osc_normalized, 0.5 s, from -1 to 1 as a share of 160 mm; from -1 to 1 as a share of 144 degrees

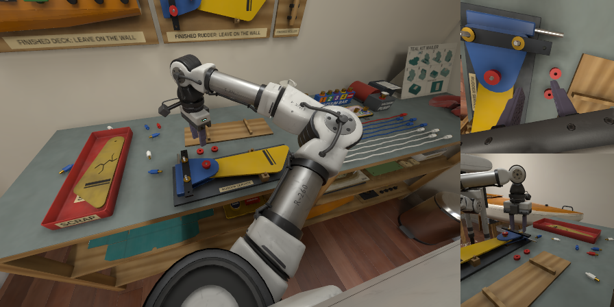R 695 -40 116, -1 1 -100, 93 38 0, 44. Base. Camera 248 -23 474, 68 -20 -71, -29 -96 0

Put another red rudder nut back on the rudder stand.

[0.234, 0.012, -0.400, -0.001, -0.001, 0.209, 0.20, 0.000, 0.000, 0.000]
